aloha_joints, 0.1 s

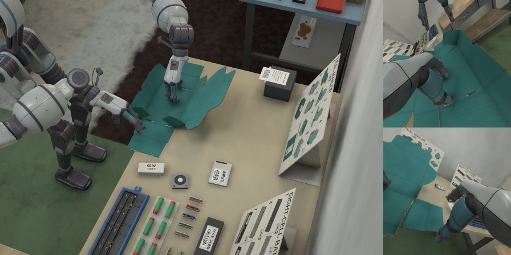R joints 42 61 -52 139 -4 -81 84, 559 -238 927, 36 -2 -93, 91 -24 35, 116, tips 21 -12 152, 30 124 155, 6 126 154. L joints 64 39 -58 102 74 -62 -41, 642 42 844, 12 0 -99, -6 100 -1, 56, tips 21 -20 153, 30 -96 154, 6 -97 155. Torso joints 502. Base. Camera 1212 -1196 2352, -23 57 -79, 94 34 -3
[1.112, 0.676, -1.016, 1.785, 1.294, -1.082, -0.709, 0.47, 0.021, -0.020, 0.153, 0.030, -0.096, 0.154, 0.006, -0.097, 0.155, 0.729, 1.072, -0.906, 2.430, -0.062, -1.413, 1.467, 0.98, 0.021, -0.012, 0.152, 0.030, 0.124, 0.155, 0.006, 0.126, 0.154, 0.502, 0.000, 0.000, 0.000]

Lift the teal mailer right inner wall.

[1.098, 0.677, -1.017, 1.769, 1.303, -1.066, -0.734, 0.48, 0.023, -0.019, 0.153, 0.031, -0.097, 0.155, 0.006, -0.096, 0.155, 0.666, 1.086, -0.898, 2.394, -0.173, -1.364, 1.561, 0.85, 0.021, -0.002, 0.153, 0.030, 0.118, 0.155, 0.006, 0.116, 0.155, 0.501, 0.000, 0.000, 0.000]
